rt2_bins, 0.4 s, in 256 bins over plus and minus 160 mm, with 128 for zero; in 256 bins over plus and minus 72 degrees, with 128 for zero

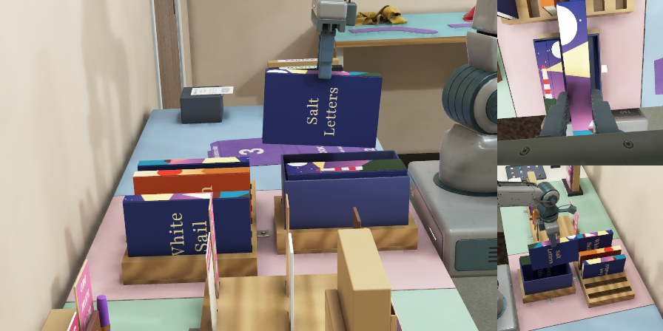R 364 77 1094, 8 -1 -100, 2 -100 1, 26. Camera 459 1358 1379, 3 -94 -33, -100 -2 -4

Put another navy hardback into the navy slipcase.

0 104 141 123 128 127 128 255
